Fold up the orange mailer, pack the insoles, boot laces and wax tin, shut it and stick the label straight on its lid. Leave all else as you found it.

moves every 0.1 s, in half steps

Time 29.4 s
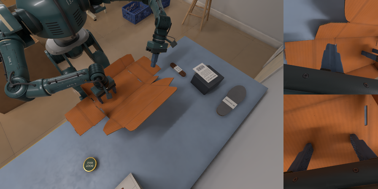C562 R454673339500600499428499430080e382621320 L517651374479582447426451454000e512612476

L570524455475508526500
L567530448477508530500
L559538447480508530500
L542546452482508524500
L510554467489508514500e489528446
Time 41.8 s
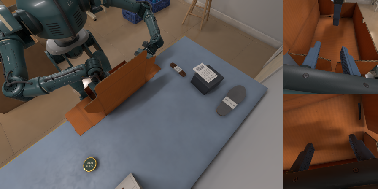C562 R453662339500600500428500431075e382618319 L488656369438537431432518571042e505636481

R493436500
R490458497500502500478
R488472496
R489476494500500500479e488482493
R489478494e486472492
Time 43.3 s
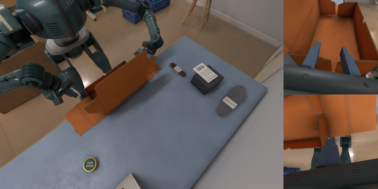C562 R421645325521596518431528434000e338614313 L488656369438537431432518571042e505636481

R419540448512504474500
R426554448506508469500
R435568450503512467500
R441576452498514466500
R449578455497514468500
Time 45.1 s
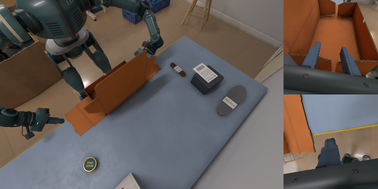C562 R397680307564575517443561445000e301612330 L488656369438537431432518571042e505636481

R520496513
R535488524
R530468520
R516450512499500502500
R513446510495498506500
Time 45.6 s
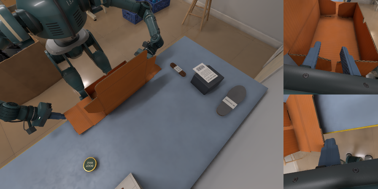C562 R402673310563576517442560445000e301612330 L488656369438537431432518571042e505636481

R513448510490498510500
R516448512487500513500
R516448515485500516500 L503518500503500500500
R523448520483498519500
R526446522481498521500e536506472
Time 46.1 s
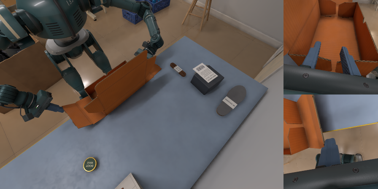C562 R406658314550586505435542437000e304611328 L488656369438537431432519571042e505636481

R530446526480500523500e552508465
R530452526479500521500e562506462
R524470518486500515500e552506472
hold
R491520488509500492500
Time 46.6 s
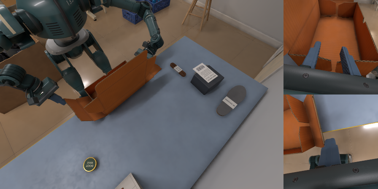C562 R410649318540592495430527433000e316612320 L488656369438537431432519571042e505636481

R473550469520498480500 L500518500
R469574458525500474500
R479584451522502474500
R505574441513504477500
R532556429503506480500
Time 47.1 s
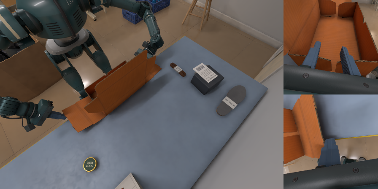C562 R406666307558581509438551441000e304612327 L488656369438537431432519571042e505636481

R558532421497508485500
R571508424490510490510
R567470453484508498507
R551440486481504508513e540494478 L502518501
R535428507477502517500e533482480
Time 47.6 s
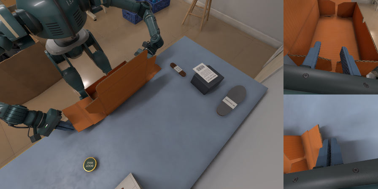C562 R421662293561579496436547439009e316618321 L488656369438537431432519571042e505636481

R526434515475500523522e539482479 L502518501504500501500
R519442517474500528500e544484479
R519452517475500526514e551486479
R521458519476500525500e556486480
R524460521479500521513
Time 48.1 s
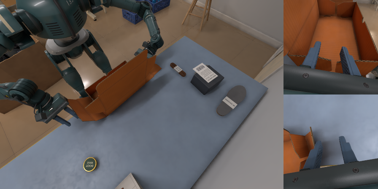C562 R426648298542588477429516431041e328614316 L488656369438537431432519571042e505636480

R529460525481502518500
R534464528485502516512
R539470535487500513500
R542476540493500510506
R542484540
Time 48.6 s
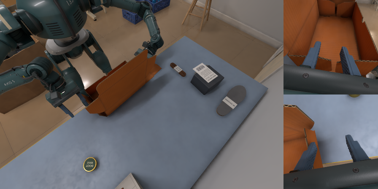C562 R436640307531589467428500431062e346611312 L488656369438537431432519571042e505636481

R544492539500500500503
R545500540
R547510541
R544524539e545504504 L499520502
R539538535
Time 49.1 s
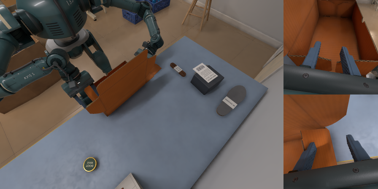C562 R447642317531589467427500431065e360611312 L488656369438537430432519570042e505636481

R532550527
R524560521499500502504 L497522500
R516564512496500505500
R510566507493500510491 L499520502
R502564501489498514500
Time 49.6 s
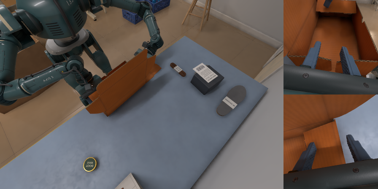C562 R452658321528589463427494431061e367617314 L488656369438537430432519570042e505636481

R495558494485498516476
R489548489486500515500
R487536487491500511478
R489524489495500506500e500498500
R495518494499500504476
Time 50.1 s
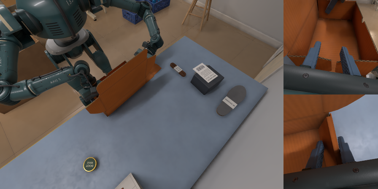C562 R449665319521587456429483432029e369619315 L488656369439537430432519570042e505636480

R495520494
R495522496498502506490 L499522502504500501497
R500522500499502504492 L499522502503500500500
R500518497503502500483 L500518500
R501512498509502492500
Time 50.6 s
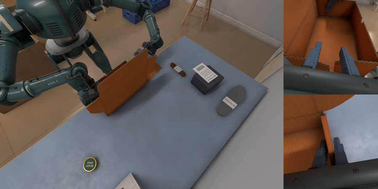C562 R448666318523588458429485431015e366620315 L487657369438537431431516571039e505636481

R500510497513502490500
R500508497511504489500
R496506495509504492500
R496506495505504496500
hold
R496506495501504498500
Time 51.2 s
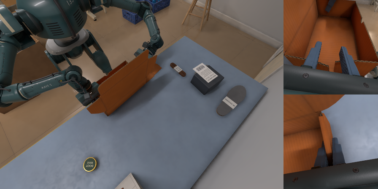C562 R449666319532589468429501430009e360622314 L488657369438537431431516571039e505636481

hold
hold
R498520493502502497507
R498532493
R496544495503502500507
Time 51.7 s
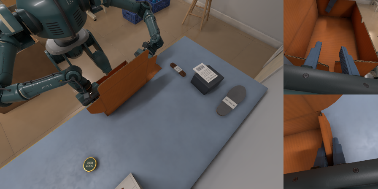C562 R449667319533588466428500430010e360622314 L488657369438537431431517571039e505636480

R496552495504502501507
R496552495
R498546496
R498546496
hold
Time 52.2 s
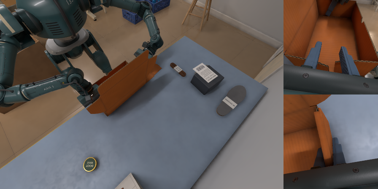C562 R449671319532589467428501431010e360624315 L488657369438537431431517571039e505636480

R498542496
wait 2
R499546494
R499550494
R499552494
hold
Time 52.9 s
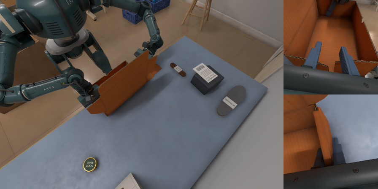C562 R448672319532589468428501431010e360625315 L488657369438537431431517570039e505636480

R499548494
hold
hold
hold
hold
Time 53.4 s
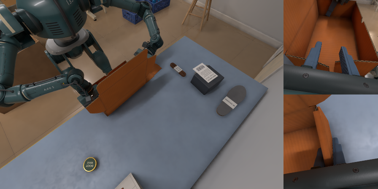C562 R448672319531590469428501431010e360625315 L488657369438537431431517570039e505636480

R499538494500500497490
R499528494 L503514500503500500500
R500516493 L505496506514496505500
R500508493 L509478517524490511494e512464514
R500506493 L516472538522480507500e507450546
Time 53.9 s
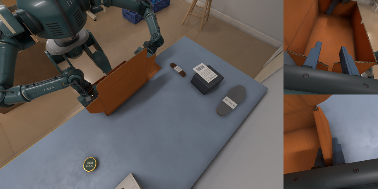C562 R448672319531590469428501430009e359625315 L488656370438540432429510570039e506633482

L527482556514470501492e494450576
L533492568511466499500e484444593
L536494568511464499495
L534498564512464501500
L531504559514466505496
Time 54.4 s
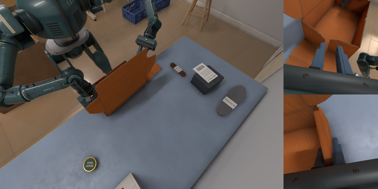C562 R448672319531590469428501431009e359625315 L497652388461550422410499544022e502618504

L528508549515468509500
L525512539516470515497
L520514533517472518500
L518518529518472519500
L518520526517474521500
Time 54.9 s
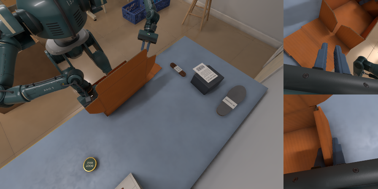C562 R448672319531590469428501431009e359625315 L503654398475557422403484519015e497608513

L517520523516474522496
L517520521517474523500
L516520522517474523500
L517520523516474522500
L516520522517474521497
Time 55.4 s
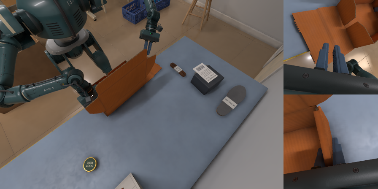C562 R448672319531590469428501431009e359625315 L507659405481564426407463491011e496606516

L514520521519476522500
L516520522517476523500
L515520524516474522500
L515520524516474522494
L515520524517474523500
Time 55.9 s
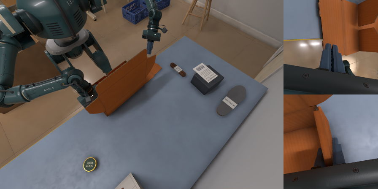C562 R448672319531590469428501431009e359625315 L512665411484572433424447462000e495605516

L514522521517474523500
L515534517514478521500
L513548513510482520500
L509558502502488514500
L505558494497496508500
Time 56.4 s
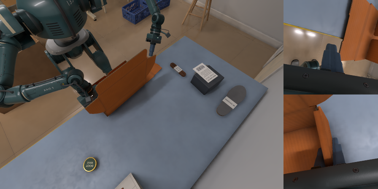C562 R448672319531590469428501431009e359625315 L515675415482576437444440444000e496608514

L504538495
hold
hold
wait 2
L500500500
L499498502
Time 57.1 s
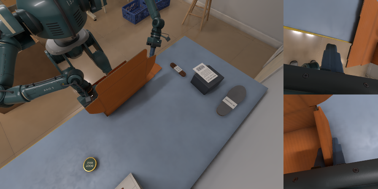C562 R448672319531590469428501431009e359625315 L516680415481575436444438444000e497610513

hold
hold
hold
L486496482
L474488468
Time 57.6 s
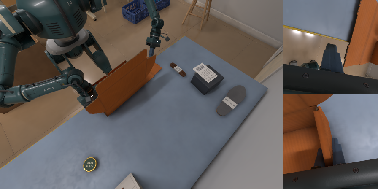C562 R448672319531590469428501431009e359625315 L513679413481575437444438444000e497610513

L478468470501502498500
L491450483504502498500
L496444489506500495500
L495446486510500490510
L495450484515500484509
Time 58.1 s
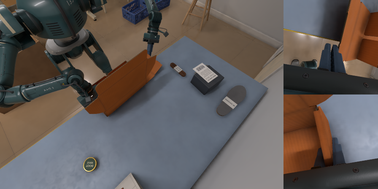C562 R448672318531590469427501431009e359625315 L511666409485580442440446441008e498609512

L495450481519500479513
L494450478519498475500
L497450475521498473518
L498450470520498470500e532518442
L497452468520498470513
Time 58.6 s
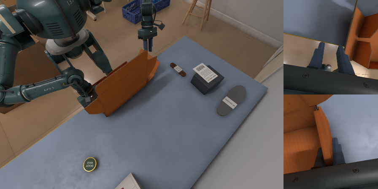C562 R448672318530590468427501432009e360625315 L510652403507590457431474433031e503614503

L494456465519498472500
L491462463517498475513
L487464457511498479500
L484466452509498482512
L475472443505500484500
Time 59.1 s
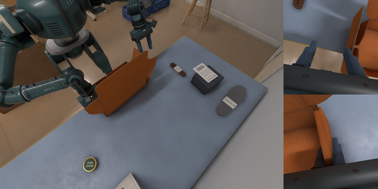C562 R448672318530590468427501432009e360624315 L506642393527591468429496430058e511617481

L470476434501500486507
L472484431499500492500
L478494430498500496500
R503506500498498496500 L486504433
L490514437
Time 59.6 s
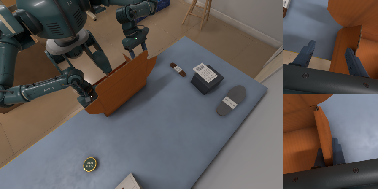C562 R448672318531590469427501431009e359624315 L500639377532589468429500430064e511618459

L494524442
L492536448
L489548459
L488558470500500500506
L491562483504500495500e493520487
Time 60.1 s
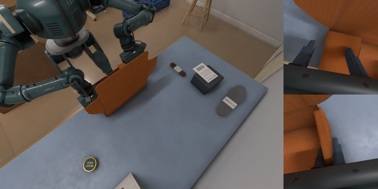C562 R448672318530590468426500432009e360624315 L497651364532589468429500430069e509622449

L495564491507500490492e493516487
L500562497513500487500
L508560506517498485472
L513546513515498487500
L515534514510500490475
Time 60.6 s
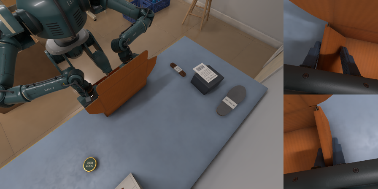C562 R448672318530590468427500431009e360624315 L498664365542588478430516430038e507626445

L511520511506500495500
L505514506504500498476
L505516506
L504518505504500498490
L500520500503500500492
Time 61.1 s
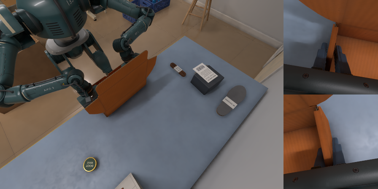C562 R448672318530590468427500431009e360624315 L500666367543587477429517431017e507627447

L500516500500498503491
L500510500494498508492
L500508500490498513492
L502506501487498513493
L503506502489498511494
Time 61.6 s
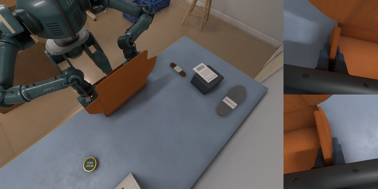C562 R448672318530590468428500431009e360624315 L499666366532589467428500431009e508629454

L503504502495498506495
L503504502499498502495
hold
hold
L504520501499500502507
L504534501
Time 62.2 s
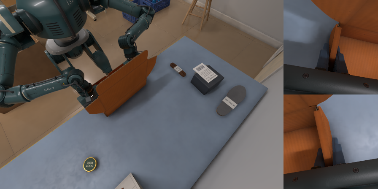C562 R448672318530590468428500431009e360624315 L500666366532588466429499430010e508629455

L503548502
L503556502
L503558502
L503554502e497512508
L503550502
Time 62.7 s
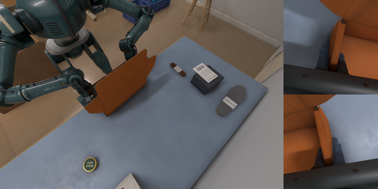C562 R448672319530590468427500431009e360624315 L500671366531589466429499430010e508631456

L503548502
hold
hold
R502504497 L504530501499500502490
R505500496 L506512499
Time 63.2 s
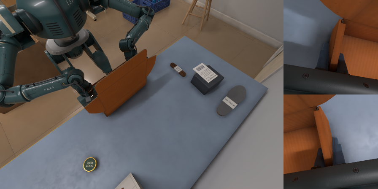C562 R448672319530590468427500431009e360625315 L500671366531589467429499430009e508631456

R517496488e501492498 L514502485
R531494476499500494500 L526494467500502500500
R540492465498502496500 L535492454500504500500
R539494462497504498500 L537494448502506501500
R539498462 L536500450502506501500
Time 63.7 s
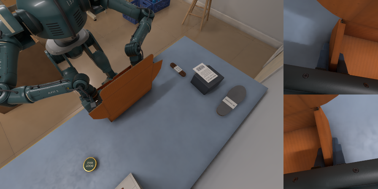C562 R455671311529590467426500433009e365623315 L508671357531589466427500432009e507629450

R536502467497502498510 L530504458
R522500481497500498506 L515502474
R509496495498500496516 L504500488500502500500
R499494502
R494482505
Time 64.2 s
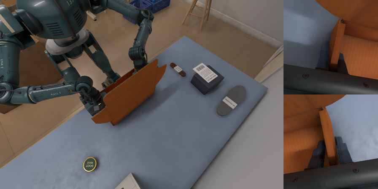C562 R459670308530589467426500433026e368623316 L511671353530589466426500433009e506629446

R483454515
R476428525e481466488
R471416525498494499500e473460486
R469420517498488496495e464464488 L500500500
R474440498496478492500
